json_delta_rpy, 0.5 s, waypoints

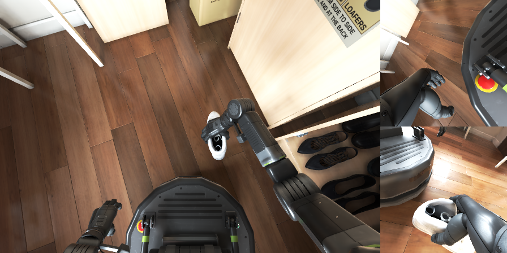R 430 -124 126, -24 -24 -94, -14 97 -21, 75, tips 18 4 125, 20 94 125, 4 94 125, -13 93 122, -27 89 109. L 112 288 169, -33 12 -94, -94 1 33, 63, tips 15 -8 124, 21 -86 125, 4 -86 125, -13 -86 122, -27 -88 110. Base. Head 0 46. Camera 313 0 869, 23 0 -97, 0 -100 0

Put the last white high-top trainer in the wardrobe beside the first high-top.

{"right": {"position": {"x": -5.1, "y": -13.3, "z": 7.8}, "rotation": {"roll": -5.4, "pitch": 2.6, "yaw": -17.2}, "grip": 0.63, "thumb": {"thumb_x": 0.7, "thumb_y": 42.9, "thumb_z": -7.6}, "index": {"index_x": 0.1, "index_y": -23.4, "index_z": 0.0}, "middle": {"middle_x": 0.1, "middle_y": -15.9, "middle_z": -1.1}, "ring": {"ring_x": 0.3, "ring_y": -4.0, "ring_z": 0.1}, "little": {"little_x": 0.1, "little_y": -0.5, "little_z": 0.3}}, "left": {"position": {"x": 0.2, "y": 0.0, "z": -0.1}, "thumb": {"thumb_x": 0.1, "thumb_y": 0.2, "thumb_z": 0.0}, "index": {"index_x": 0.0, "index_y": -0.1, "index_z": 0.0}, "middle": {"middle_x": 0.0, "middle_y": 0.6, "middle_z": 0.0}, "little": {"little_x": -0.5, "little_y": -2.4, "little_z": -0.8}}, "base": {"forward": 0.1, "left": 0.0, "turn_left": 0.0}}
